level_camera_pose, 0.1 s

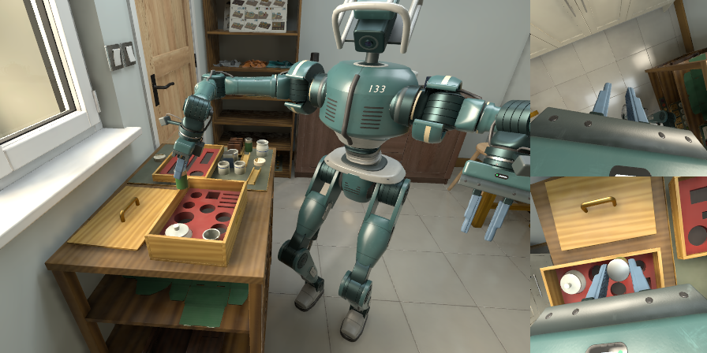R -252 420 783, -34 94 3, 8 0 100, 35. L 401 347 427, -21 94 -27, -78 1 62, 26. Base. Camera 578, 1 49 87, 100 -1 0
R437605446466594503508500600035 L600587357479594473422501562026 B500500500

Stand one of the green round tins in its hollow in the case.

R441611442466594503507500600026
